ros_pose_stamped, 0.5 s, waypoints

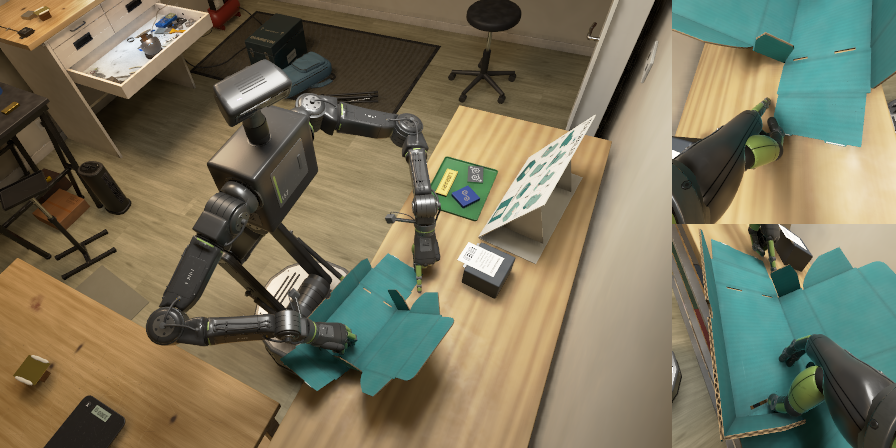R 379 -301 877, 0 1 -100, 82 58 0, 52, tips 14 13 124, 24 80 125, 6 81 125, -10 40 66, -22 39 60. L 486 59 863, -12 20 -97, -48 84 23, 0, tips 29 -85 80, 27 -148 91, 6 -40 64, -10 -38 58, -22 -38 54. Base. Camera 751 -705 2138, -36 49 -79, 87 47 -11
right_pose: {position: {x: 0.3786, y: -0.3012, z: 0.8773}, orientation: {x: -0.459, y: -0.888, z: -0.005, w: 0.005}}
right_gripper: {position: 0.0523}
right_thumb: {thumb_x: 0.0145, thumb_y: 0.0134, thumb_z: 0.1243}
right_index: {index_x: 0.0236, index_y: 0.0805, index_z: 0.1255}
right_middle: {middle_x: 0.0061, middle_y: 0.0808, middle_z: 0.1250}
right_ring: {ring_x: -0.0100, ring_y: 0.0402, ring_z: 0.0661}
right_little: {little_x: -0.0217, little_y: 0.0391, little_z: 0.0598}
left_pose: {position: {x: 0.4856, y: 0.0594, z: 0.8625}, orientation: {x: 0.255, y: -0.960, z: -0.113, w: 0.033}}
left_gripper: {position: 0.0000}
left_thumb: {thumb_x: 0.0291, thumb_y: -0.0848, thumb_z: 0.0803}
left_index: {index_x: 0.0274, index_y: -0.1482, index_z: 0.0909}
left_middle: {middle_x: 0.0060, middle_y: -0.0403, middle_z: 0.0644}
left_ring: {ring_x: -0.0104, ring_y: -0.0377, ring_z: 0.0584}
left_little: {little_x: -0.0221, little_y: -0.0378, little_z: 0.0544}
base: {forward: 0.0000, left: 0.0000, turn_left: 0.000}

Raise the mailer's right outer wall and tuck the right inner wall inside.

right_pose: {position: {x: 0.3765, y: -0.3020, z: 0.8734}, orientation: {x: -0.397, y: -0.918, z: -0.003, w: 0.006}}
right_gripper: {position: 0.0525}
right_thumb: {thumb_x: 0.0142, thumb_y: 0.0160, thumb_z: 0.1239}
right_index: {index_x: 0.0236, index_y: 0.0780, index_z: 0.1250}
right_middle: {middle_x: 0.0065, middle_y: 0.0808, middle_z: 0.1249}
right_ring: {ring_x: -0.0100, ring_y: 0.0403, ring_z: 0.0651}
right_little: {little_x: -0.0211, little_y: 0.0391, little_z: 0.0589}
left_pose: {position: {x: 0.4295, y: 0.0711, z: 0.8619}, orientation: {x: 0.323, y: -0.939, z: -0.111, w: 0.041}}
left_thumb: {thumb_x: 0.0291, thumb_y: -0.0849, thumb_z: 0.0804}
left_index: {index_x: 0.0261, index_y: -0.1374, index_z: 0.1031}
left_ring: {ring_x: -0.0104, ring_y: -0.0378, ring_z: 0.0582}
left_little: {little_x: -0.0219, little_y: -0.0378, little_z: 0.0544}
